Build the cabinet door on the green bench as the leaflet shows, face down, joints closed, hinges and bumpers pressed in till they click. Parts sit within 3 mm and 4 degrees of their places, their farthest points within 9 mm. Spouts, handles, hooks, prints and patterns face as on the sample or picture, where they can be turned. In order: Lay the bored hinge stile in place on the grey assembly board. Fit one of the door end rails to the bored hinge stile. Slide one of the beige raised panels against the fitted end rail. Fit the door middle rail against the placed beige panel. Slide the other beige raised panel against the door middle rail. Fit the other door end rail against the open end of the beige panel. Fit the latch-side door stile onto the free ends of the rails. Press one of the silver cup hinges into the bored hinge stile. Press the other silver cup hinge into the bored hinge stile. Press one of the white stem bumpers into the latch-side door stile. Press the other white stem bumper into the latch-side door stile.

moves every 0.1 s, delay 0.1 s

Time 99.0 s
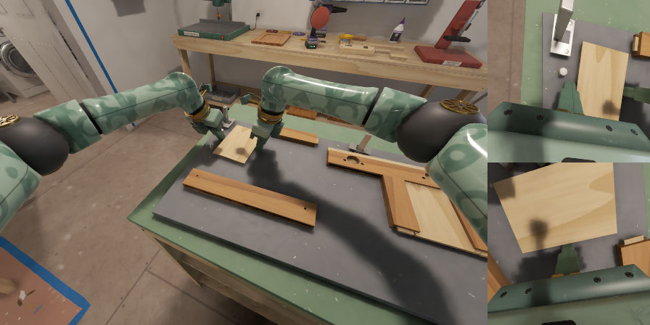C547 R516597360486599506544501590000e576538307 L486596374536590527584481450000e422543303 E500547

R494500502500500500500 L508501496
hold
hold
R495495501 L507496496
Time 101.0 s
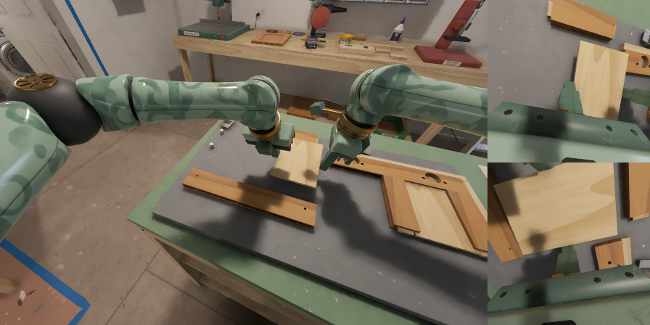C547 R561588329487599505538500593000e626532279 L532587342532590531589483457000e447528306 E500547

R533498474500498502500 L544499467499500498500
R533498474500498502500 L544498467
R532499475500498502500 L543498467499500497500
R529500477 L540500469
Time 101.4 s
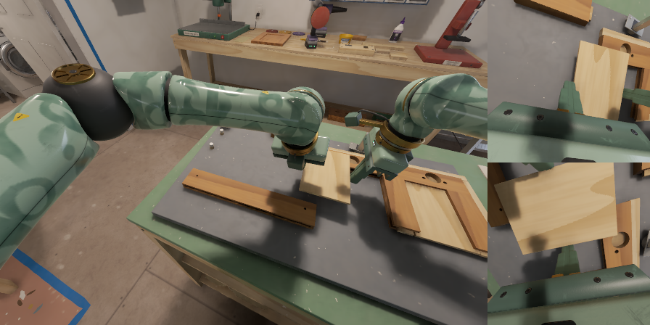C547 R577587319487599505536500593000e636534263 L547587330531590531590484459000e461526304 E500547

R524502479501498501500 L535502473
R515503486 L526504480499501498500
R507504492500499502500 L517505486
R499503498 L510504491
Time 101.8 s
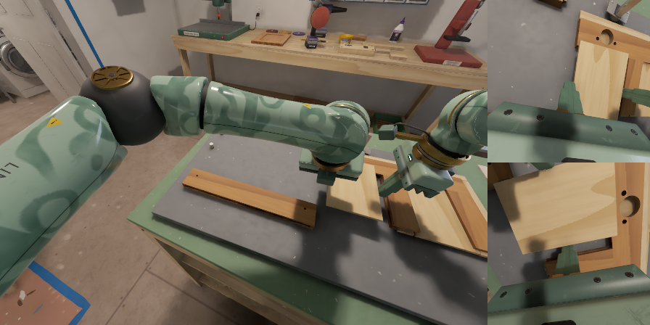C547 R587589311487599505534500594000e640535252 L558588323530590532590484460000e470527302 E500547

R496502500 L507502494
L506500494
hold
hold
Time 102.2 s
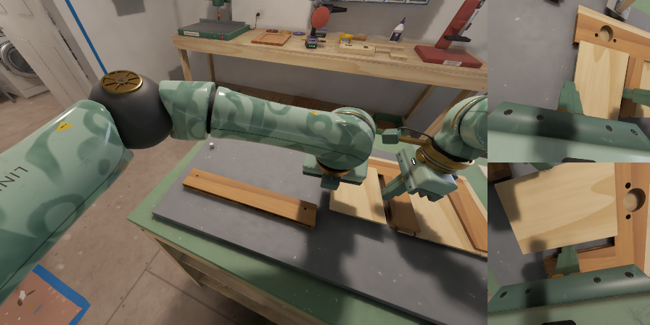C547 R588590311487599504534501594000e641536252 L559589322531590531590483460000e471527302 E500547

hold
R493502500 L504503495
R492506500 L503507495
R492510501501500502500 L503510496
R493512501 L504512496
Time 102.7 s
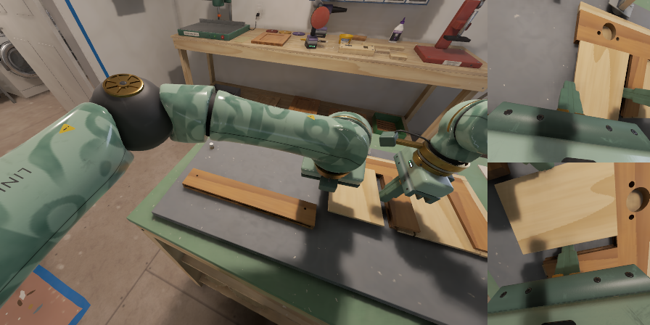C547 R588593311487599504534501594000e641536252 L558592322531590531590483460000e470529302 E500547

R494512500 L505511495
R495509501 L506509495
R496504504 L507504498
R497501508 L508501502
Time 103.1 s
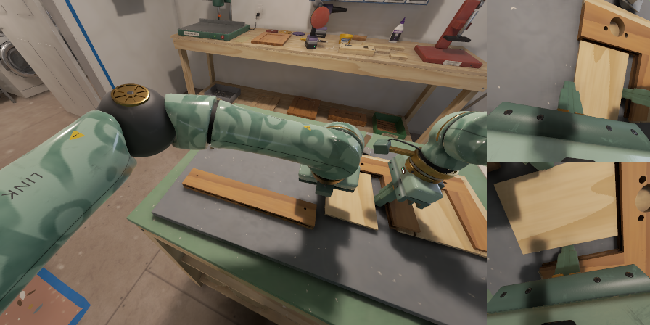C547 R588597311487599504534501594000e640537253 L558596323531590532590483460000e471531303 E500547

R497500510 L509502504
R498499510 L509502505
R499499508 L507500506
R500498505 L505499506
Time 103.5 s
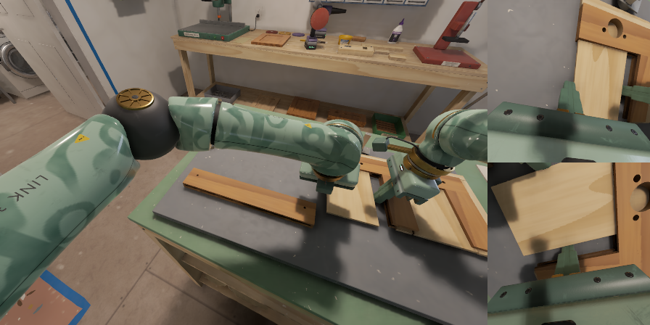C547 R589597314487599504534501594000e640538255 L559596325531590530590483459000e471533303 E500547

R502497501 L504499504
R503496499 L504499502
R502493499 L509499500
R501488499 L513499499
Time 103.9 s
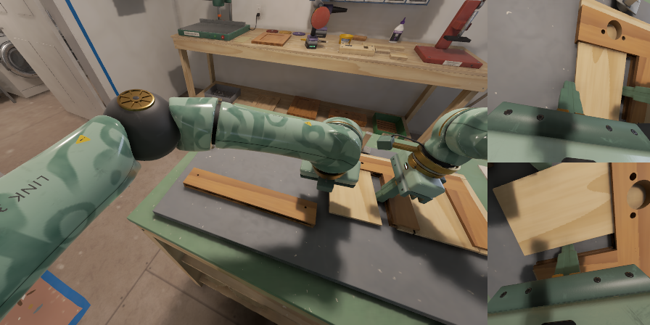C547 R591596314486599505534501594000e641537252 L560596325532590530589482459000e472533302 E500547

R500480499 L517499498
R501476499 L521499498
R506480497 L517500497
R507487496 L514499497
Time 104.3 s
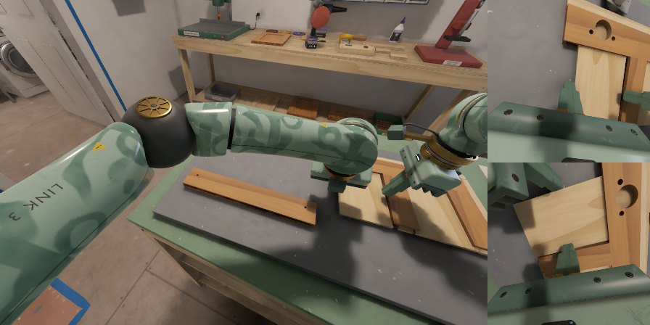C547 R592588313485599505534500594000e641535251 L567596324532590530589482459000e479534299 E500547

R505494498 L508499498
hold
hold
R500500499
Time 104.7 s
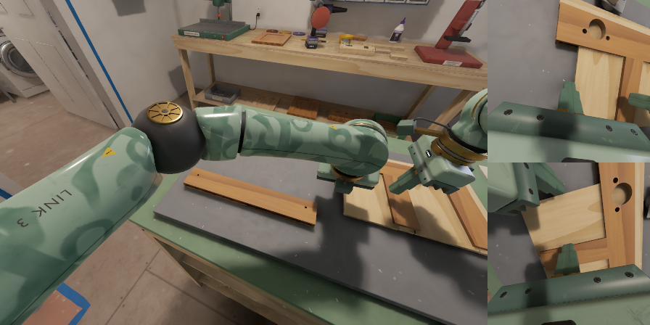C547 R593586313485599505534501594000e641535250 L569596324532590530589482459000e481535298 E500547

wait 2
L500494501
R500499500 L498487502500501499500
R498494503 L491475496502507501500
R495488509500500499500 L482470487504514504500
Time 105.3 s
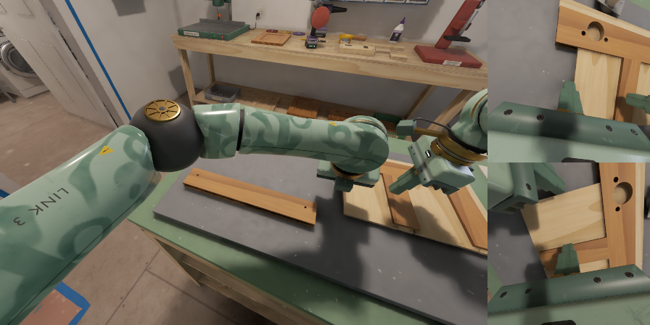C547 R593586313485599505534501594000e641535250 L568592324533590530589482458000e478532299 E500547

R486488523499500498500e490492530 L473477478507522507500e473476509
R478491538499501497540e482490546 L466489471508528509500
R473495549499501496540 L462498468509531511500
R471498553499501496540 L461500467509532511500
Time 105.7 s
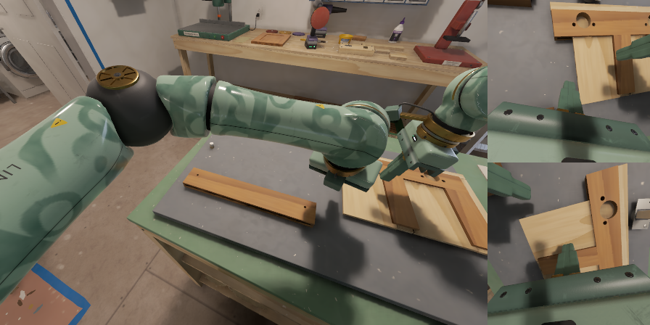C547 R587582325488599504535501594000e634532267 L557585315534590528571496430000e466524303 E500547

R470499554499500496540 L462500466509533511500
R470500554499501496540 L462500466509534510500
R470500555499501496540 L462501467509534510500
R470500554499501496526 L462501467509534510500
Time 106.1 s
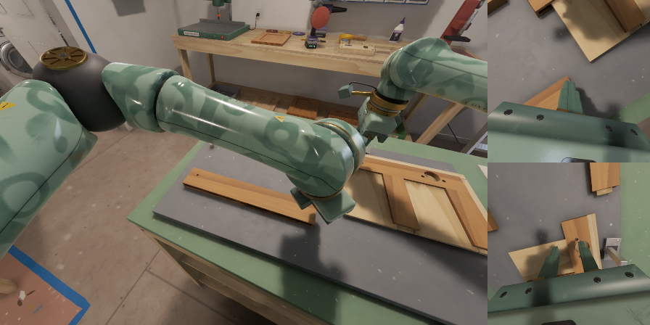C547 R574582347494600501536502593054e616530289 L542584301533591525531515406000e453522305 E500547

R471500551500500497500 L462501466509534510500
R475500546500500497500 L464502468509533509500
R481500534500500497500 L473503475507526507500
R488500522 L482505484505517504500
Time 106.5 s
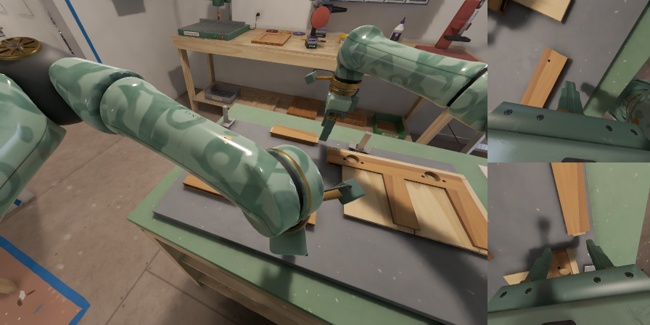C547 R563582367498600499536502593066e592530303 L527585288533592522483529406000e444520305 E500547

R495501511501501499500 L491504492502508502500
R499502503
L500500499500501501500
hold
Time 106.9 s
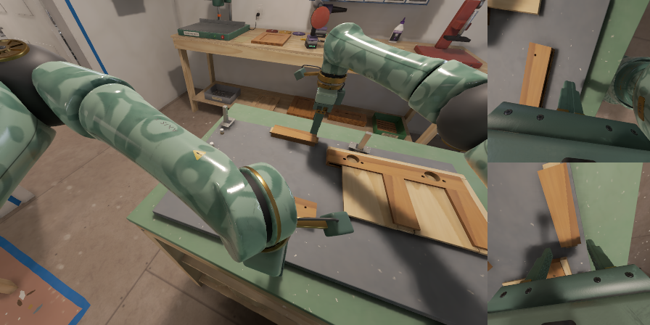C547 R561582371500600499537501593066e587531304 L524586285533592521472531409000e443521305 E500547

R500500500
hold
hold
R499506500
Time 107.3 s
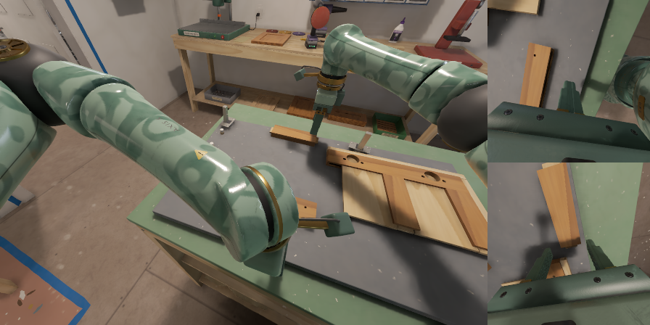C547 R561583372500600499537501593066e587531304 L524586285533592521471531409000e443521305 E500547

R499513500
R499520501
R499522501501500500500
R499519500
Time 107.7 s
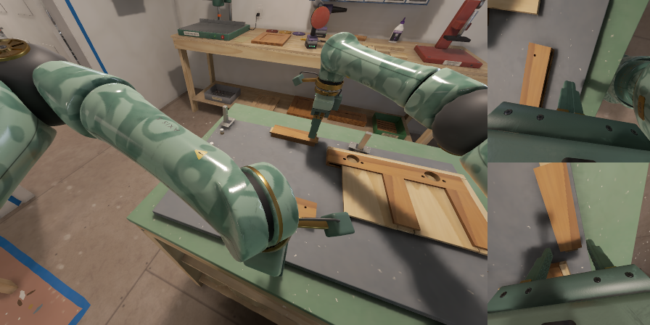C547 R561589372500600499537501593066e587535305 L524586285533592521472531409000e443521305 E500547

R500513500
R500507500
hold
hold
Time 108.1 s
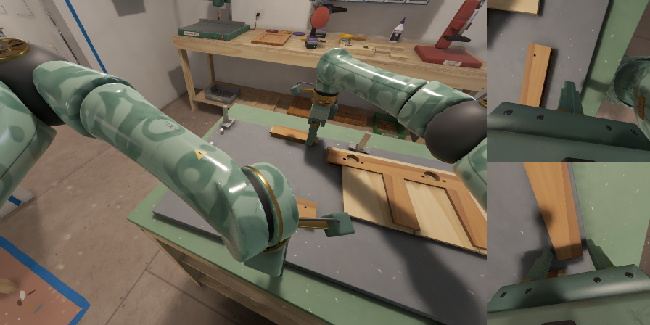C547 R561594372500600500537500593066e587537305 L524586285533592521472531409000e443521305 E500547

R500499499500500500460
R500499499500500500460
R500499499500500500460
R500499499500500500490
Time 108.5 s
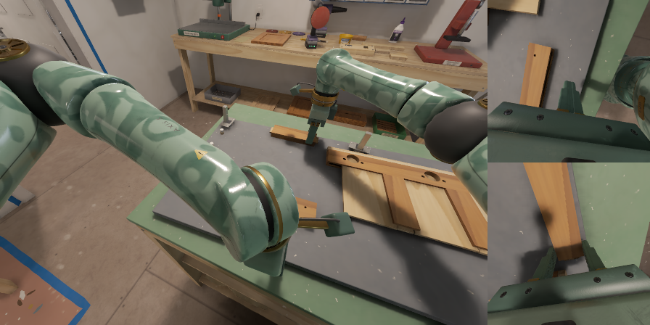C547 R561594372500600500537500593049e587537304 L524586285533592521472531409000e443521305 E500547

R500499499500500500490
R500499499500500500490
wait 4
R500492499 L500498499
R499484496500502500500 L499499499
R498476484500511500500e519481492 L499511499
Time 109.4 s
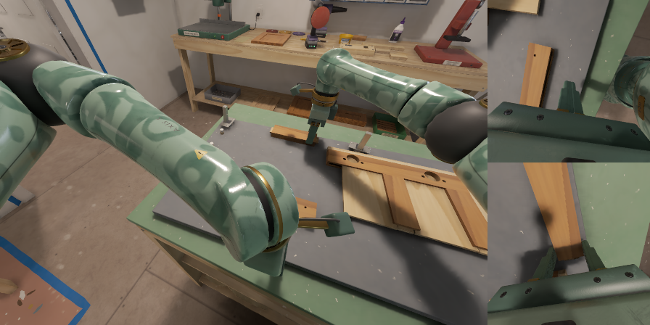C547 R561592372500600500537500593049e588535304 L524586285533592521472531409000e443520305 E500547

R498474470500521500500 L499525499
R499481458500529500500 L500527499
R498492452500533501500 L500521499
R497498448499535501500 L500515499
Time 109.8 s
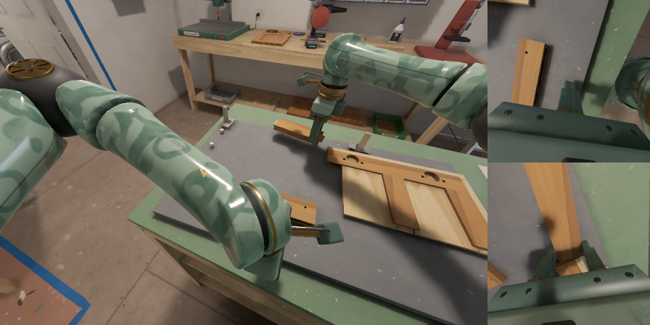C547 R560584359501600501564499576049e603527298 L524595285533592521472531409000e444528306 E500547

R497499448499536501500 L500511499
R497500449499536501500 L500512499
R498501450499535501500
R498500449499535501500
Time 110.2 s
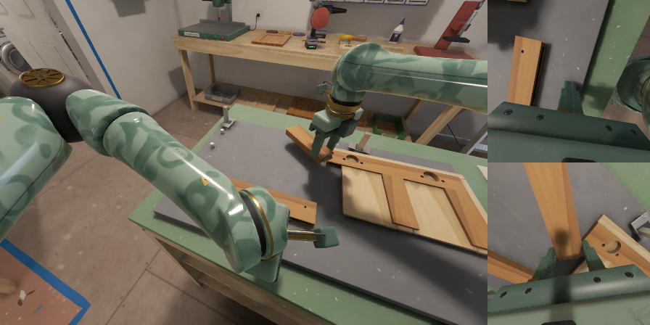C547 R559584338501600501594499535049e614521289 L524596286534592522472532410000e444528307 E500547

R497500449500535501500
R497500451500535501500
R497500455499532501500e511485483
R498499466499525501500
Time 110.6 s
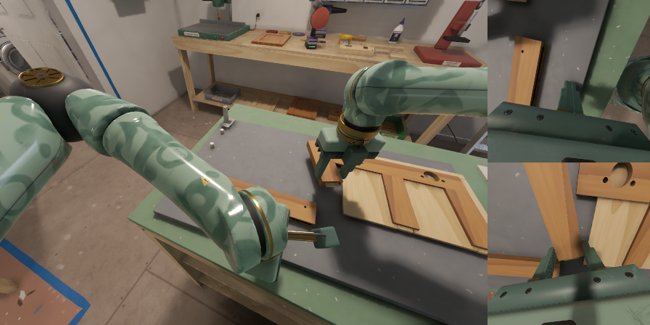C547 R558584318500600501599500486049e621516282 L524596286534592522472532410000e444528307 E500547

R499499478500516501500
R500502489500508500500
R500505496500503500500
R500505500
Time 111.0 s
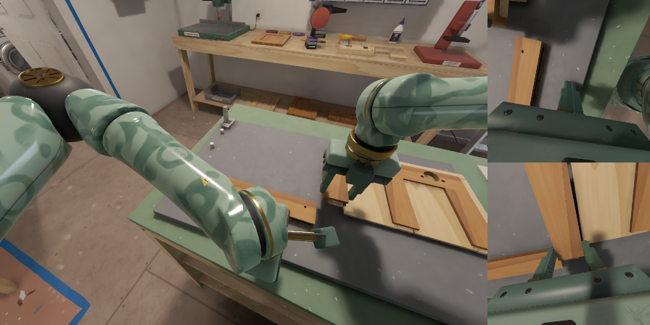C547 R558585309500600500594500467049e622514280 L524596286534592522472532410000e444528307 E500547

R500503501
hold
hold
hold
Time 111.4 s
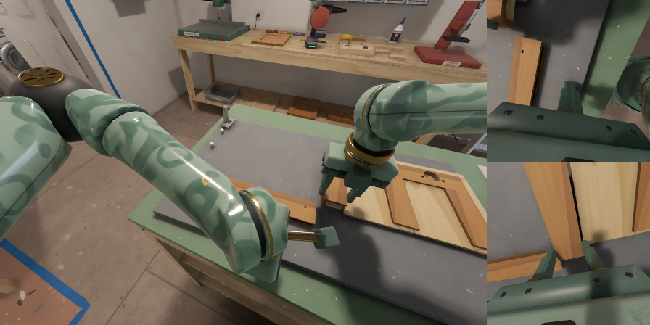C547 R558586309500600500594500467049e622515280 L524596285534592522472532410000e444528307 E500547

hold
hold
R500500502
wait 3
R502504500
R502510500
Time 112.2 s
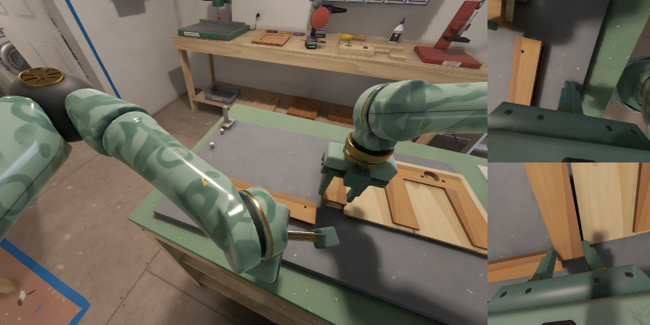C547 R558586309500600500594500467049e622515280 L524596285534592522472532410000e444528307 E500547

R502514500500501500500
R501514500
R501513500
R501511500
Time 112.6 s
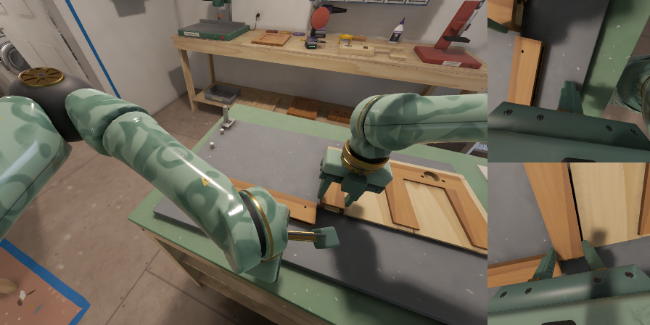C547 R558592309500600500594500466049e622518281 L524596285534592522472532410000e444528307 E500547

R503506500
R506502500
R508501500
R508501500
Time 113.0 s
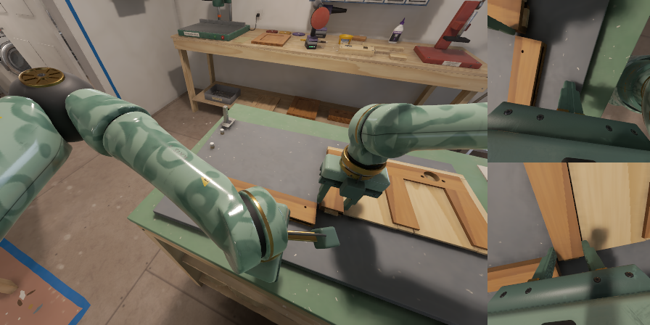C547 R560594309500600500594500466049e624520280 L524596286534592522472532410000e444528307 E500547

R506501504
R505501508
R504501511502500499500
R505501513
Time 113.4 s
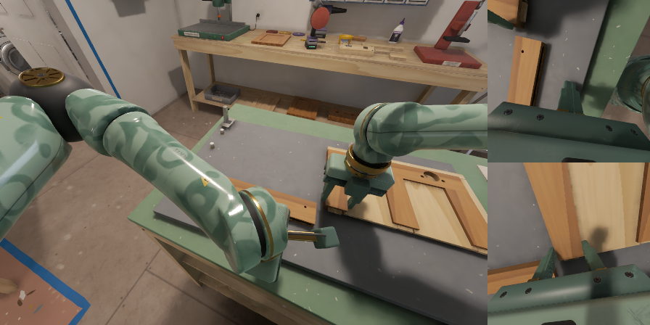C547 R562594310500600499594500466049e624520280 L524596286534591522472532410000e444528307 E500547

hold
hold
hold
R502500506502500500500
R501499503501500500510
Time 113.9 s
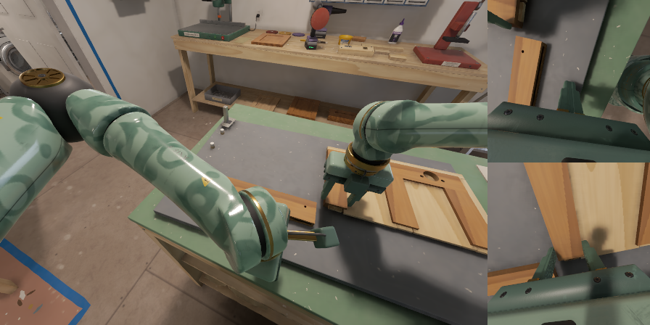C547 R562594312500600500594500466049e624520280 L524596286534591523472533410000e444528307 E500547

R501499503500500500509
hold
hold
R500500499
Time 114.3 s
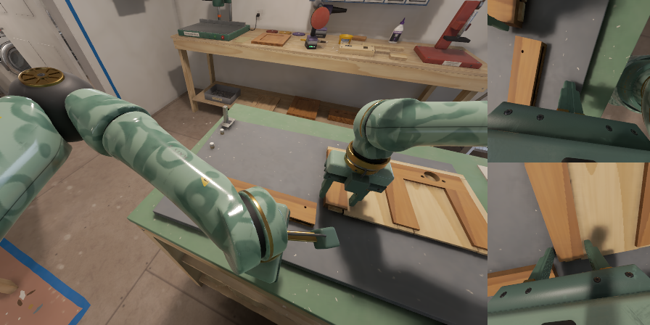C547 R562594312500600499594500466058e624520279 L524596285534592522472532410000e444528307 E500547

R498500495
R496501490
R494501482
R492500476
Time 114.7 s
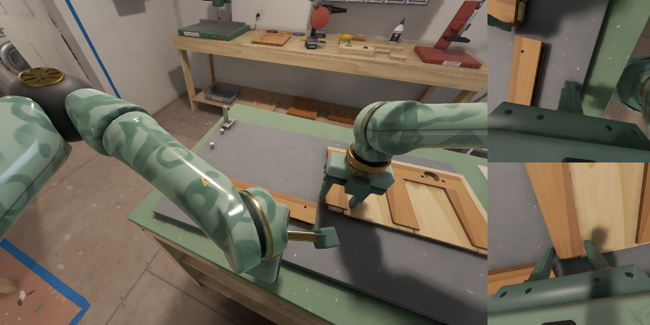C547 R561594309500600500594500466058e624520279 L524596285534592522472532410000e444528307 E500547

R492500478
R494501485500500500460
R497503493500500500460
R500505498500500500460
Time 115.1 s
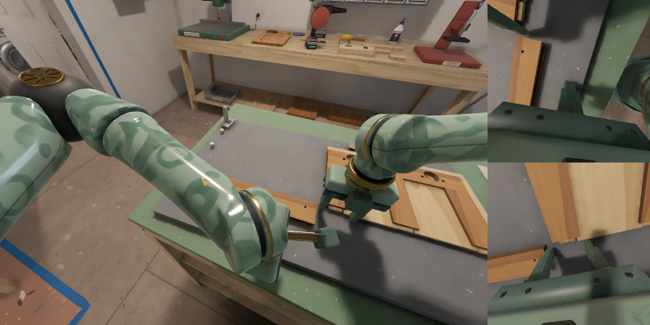C547 R558594301500600500594500466038e624519279 L524596285534592522472532410000e444528307 E500547

R501507501500500500478
R500507501
hold
R500502501
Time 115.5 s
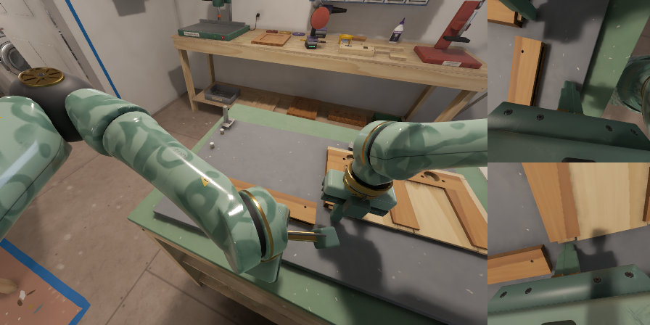C547 R558597300500600500594500466000e624520280 L524596285534592522472532410000e444528307 E500547

R502501503
R503500506
R503500508
R503500508
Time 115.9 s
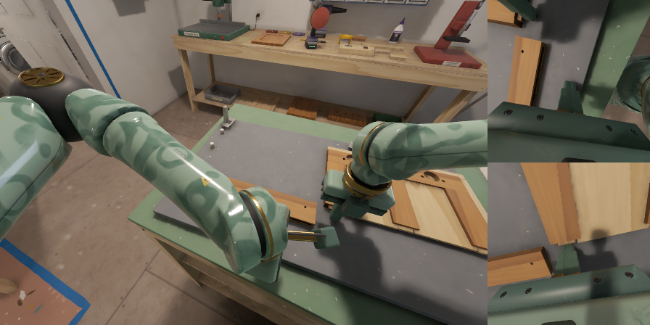C547 R559597302500600500594500466000e624521279 L524596285534592522472532410000e444528307 E500547

R503500510
R504500512
hold
hold
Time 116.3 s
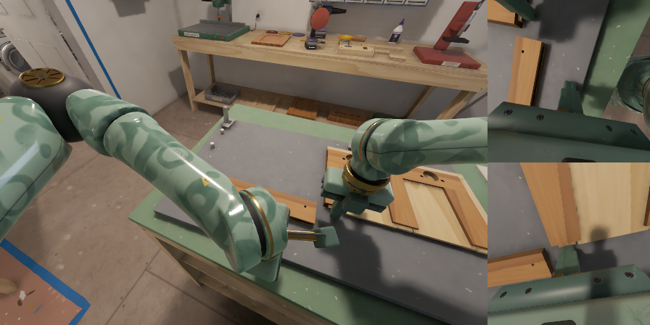C546 R559597303500600498594500466000e624521280 L524596286534591523472533410000e444529308 E500547

hold
R503500507 L500506499
R501498502 L500498499
R500487501 L500483499e499487498
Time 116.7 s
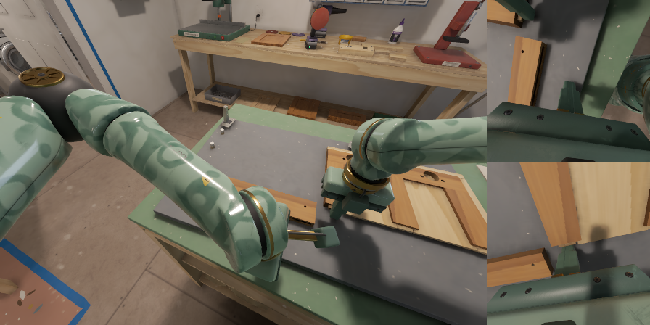C547 R559596302500600498594500466000e624521279 L524596285533592521472531409000e444528307 E500547

R500476500 L500468499e497477496
R500473500 L500469498e497479496
R500481499 L500479499
R500491500500500500500 L500490501
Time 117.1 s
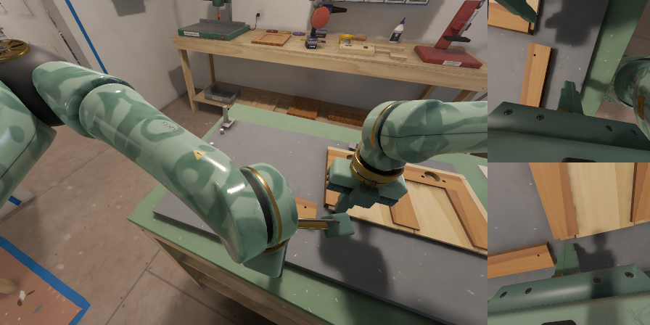C547 R559587302500600500594500466000e625515277 L524584285533592521471531409000e443520305 E500547

R500497500
hold
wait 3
R499501499 L500501499
hold
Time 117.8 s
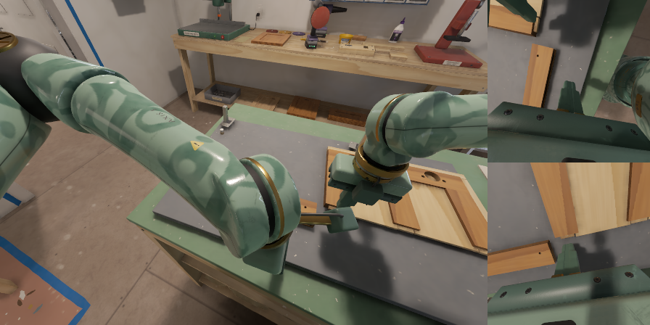C547 R559587301500600500594500466000e625515276 L524584285533592521472531409000e442519305 E500547

hold
R500500499
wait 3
B500499500
B499497500
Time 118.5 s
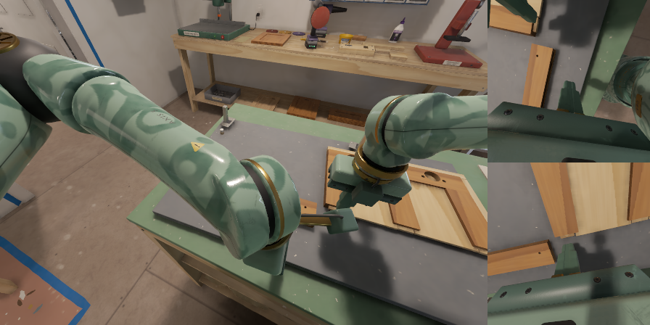C547 R558587301500600500594500466000e625515276 L524584285533592521472531409000e443519305 E500547

L500500500 B498496500
B498496500
B498495500
B498494500
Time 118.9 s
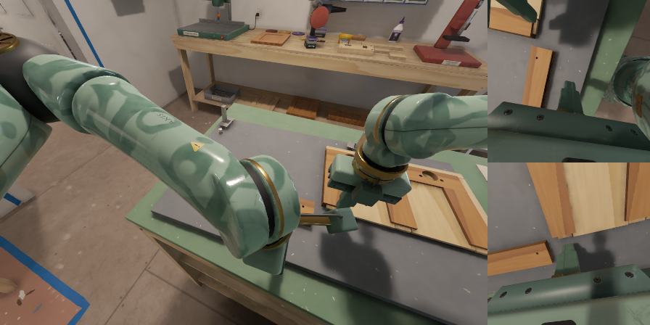C547 R558587301500600500594500466000e625515276 L524584285533592521472531409000e443519305 E500547

B498493500
B498492500
B497492500
B496491500
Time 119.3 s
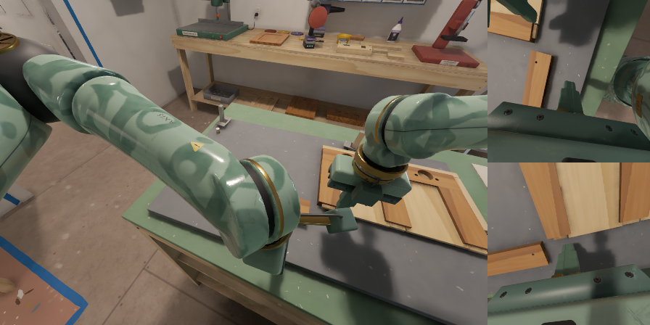C547 R558587301500600500594500466000e625515276 L524584285533592521472531409000e443519305 E500547

B496491500
B497490500
B497490500
B496490500
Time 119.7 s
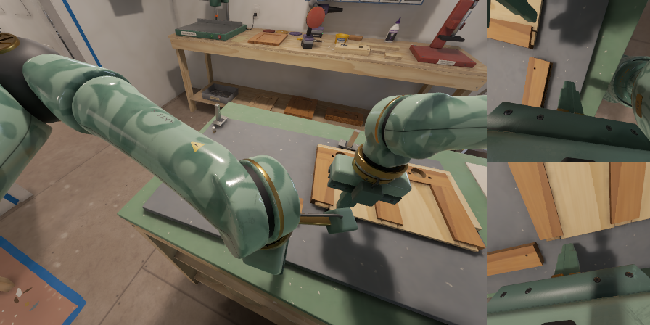C547 R558587301500600500594500466000e625515276 L524584285533592521472531409000e443519305 E500547

B496490500
B496489500
B496489500
B496490500
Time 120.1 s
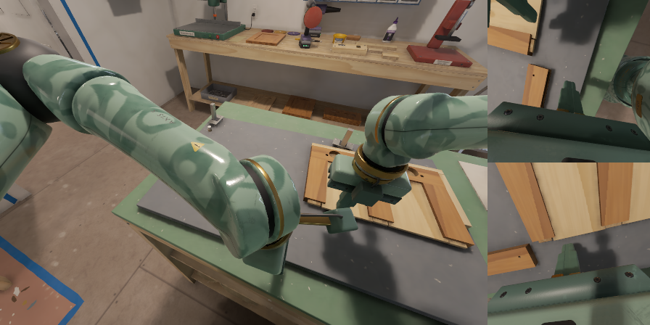C547 R559587301500600500594500466000e625515276 L524584285533592521472531409000e443519305 E500547

B497490499
B497490500
B497491500
B496491500
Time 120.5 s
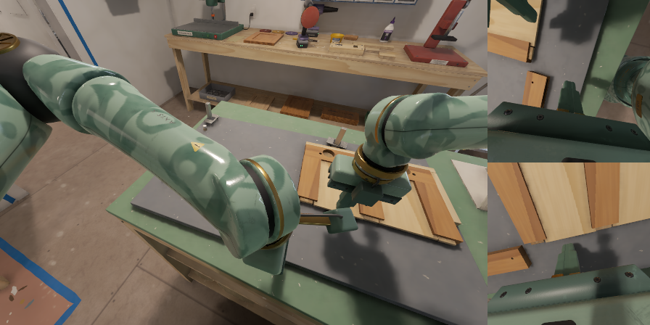C547 R558587301500600500594500466000e625515276 L524584285533592521472531409000e443519305 E500547

B497492500
B497492500
B498493500
B498494500
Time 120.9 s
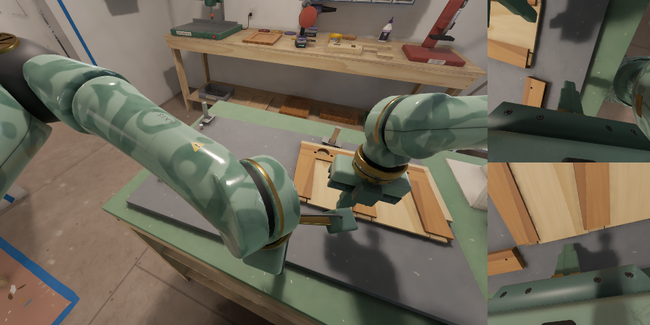C547 R558587301500600500594500466000e625515276 L524584285533592521472531409000e443519305 E500547

B498495500
B498496500
B499497500
B499498500
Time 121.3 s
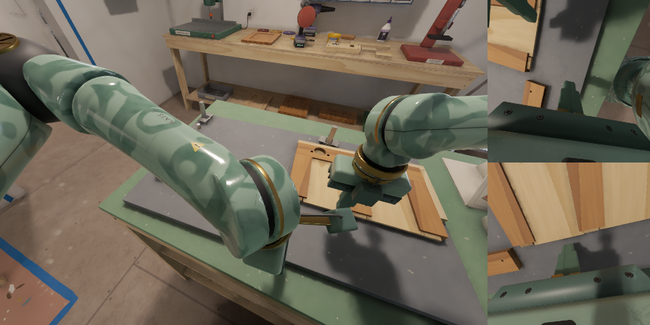C547 R558587301500600500594500466000e625515276 L524584285533592521472531409000e442519305 E500547

hold
hold
hold
hold
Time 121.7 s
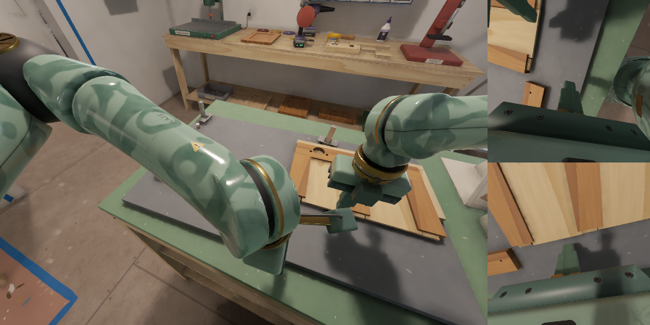C547 R558587301500600500594500466000e625515276 L524584285533592521472531409000e442519305 E500547

hold
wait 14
R498493500500499500500 L497493500
R494486501500496500500 L492486501499500501500
R479483505500486500500 L479478504498501503500
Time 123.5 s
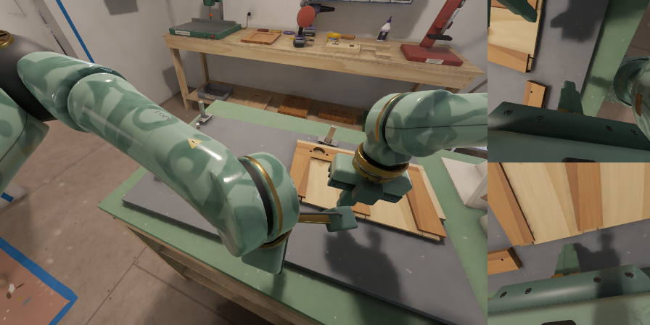C547 R557584301500600500595500468000e624514277 L522581285532592520471530409000e440517304 E500547

R464485510500476500540 L465474507497501505500
R453491514500469500540 L453473509496501507500
R450496515500466500540 L447473510495501508500
R449500515500465500534 L446473510495501508500
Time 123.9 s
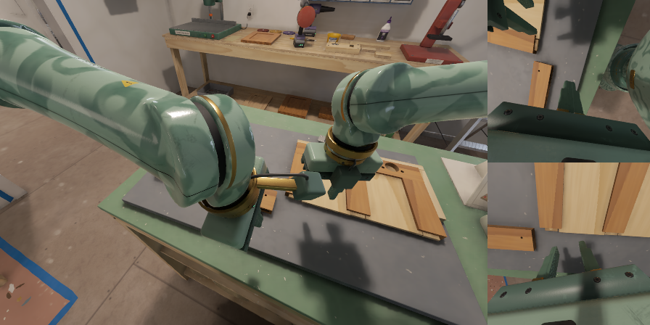C547 R540580307500600500600500508049e609511289 L505570289525596515468523408000e422510299 E500547

R449500515500465500500 L445474510495501508500
R449500515501465500500 L445474511495501509500
R449499515501465501500 L445474511495501509500
R450500515500465501500 L445473511495501509500
